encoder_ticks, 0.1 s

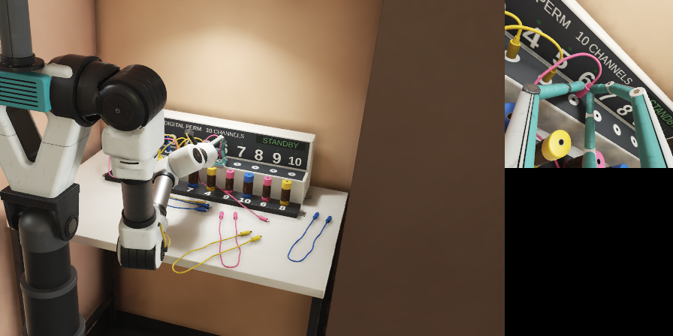R joints 6 -1 -13 94 -33 -30 112, 723 -183 130, 96 -6 -27, -1 -98 20, 5, tips 0 -14 198, 4 5 196, -4 5 198. Torso joints 495. Base. Camera -886 -646 864, 88 19 -43, 25 -97 8
2114,2035,1902,3119,1672,1703,3321,5,0,-14,198,4,5,196,-4,5,198,495,0,0,2048

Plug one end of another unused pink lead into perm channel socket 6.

2109,2021,1916,3092,1650,1736,3326,13,0,4,191,-14,-8,187,16,-9,187,495,0,0,2048
